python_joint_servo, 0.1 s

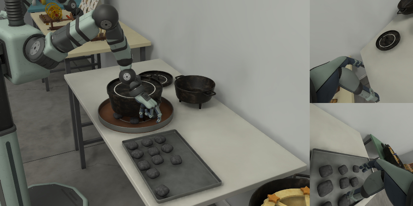R joints 141 40 -7 122 44 23 33, 379 -477 906, -1 0 -100, 38 -93 0, 68, tips 12 -1 105, 20 80 106, 6 80 105, -8 34 55. L joints 145 5 -22 101 -20 -7 -9, 570 322 1051, 1 0 -100, -100 0 -1, 81, tips 12 10 103, 20 -88 105, 5 -90 106, -9 -34 55. Torso joints 757. Base. Camera -461 -1524 1675, 57 68 -46, 77 -64 0
right.servo_j([2.464, 0.698, -0.129, 2.126, 0.775, 0.405, 0.579])
right.gripper.move(0.068)
right.move_thumb(0.012, -0.001, 0.105)
right.move_index(0.020, 0.080, 0.106)
right.move_middle(0.006, 0.080, 0.105)
right.move_ring(-0.008, 0.034, 0.055)
left.servo_j([2.531, 0.089, -0.390, 1.757, -0.346, -0.128, -0.163])
left.gripper.move(0.081)
left.move_thumb(0.012, 0.010, 0.103)
left.move_index(0.020, -0.088, 0.105)
left.move_middle(0.005, -0.090, 0.106)
left.move_ring(-0.009, -0.034, 0.055)
torso.move(0.757)
base.move(0.000, 0.000, 0.000)

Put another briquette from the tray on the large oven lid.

right.servo_j([2.503, 0.829, -0.264, 2.057, 0.703, 0.450, 0.452])
right.move_thumb(0.012, 0.000, 0.105)
left.servo_j([2.530, 0.089, -0.389, 1.757, -0.346, -0.127, -0.163])
left.move_index(0.021, -0.089, 0.105)
left.move_middle(0.005, -0.089, 0.105)
